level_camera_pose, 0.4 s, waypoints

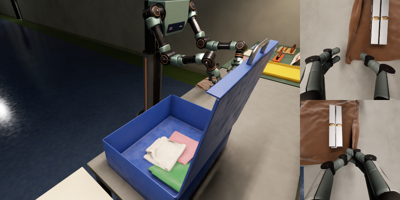R 470 565 1113, 45 86 24, 70 -18 -69, 0, tips 0 -4 145, 12 -2 145, -12 3 147. L 652 578 1243, -17 90 -40, -70 18 69, 49, tips 0 34 145, 12 -33 147, -12 -33 147. Base. Camera 1458, 0 54 84, 100 0 0
R617641528545586524570482431000t500500500i500500500m500500500 L663644561483590460430518569049t500500500i500500500m500500500 B500500500

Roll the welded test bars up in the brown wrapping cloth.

Rt500517490i500490494m500484492
